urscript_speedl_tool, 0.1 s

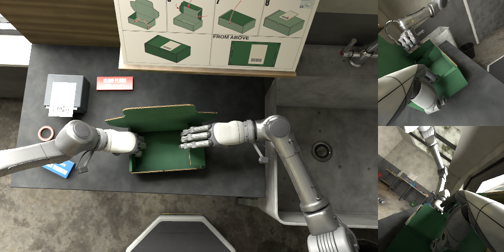R 31 966 144, -69 72 -6, -72 -70 -6, 85, tips 11 3 133, 25 109 135, 6 100 135, -11 102 131. L -180 1057 135, 7 100 1, -100 7 -4, 3, tips 17 -42 132, 29 -61 135, 6 -61 134, -11 -61 131. Base. Camera 1079, 1 98 20, 100 -1 0

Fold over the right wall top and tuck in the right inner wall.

speedl(in_tool([-0.001, -0.017, -0.002, 0.00, 0.00, 0.00]), a=5) # right
rq_move(44) # right
set_thumb([0.000, 0.000, 0.000]) # right
set_index([0.000, 0.000, 0.000]) # right
set_middle([0.000, -0.015, 0.000]) # right
set_ring([0.000, 0.000, 0.000]) # right
speedl(in_tool([0.000, 0.000, 0.000, 0.00, 0.00, 0.00]), a=5) # left
rq_move(255) # left
set_thumb([0.000, 0.000, 0.000]) # left
set_index([0.000, 0.000, 0.000]) # left
set_middle([0.000, 0.000, 0.000]) # left
set_ring([0.000, 0.000, 0.000]) # left
set_base([0.000, 0.000, 0.00])
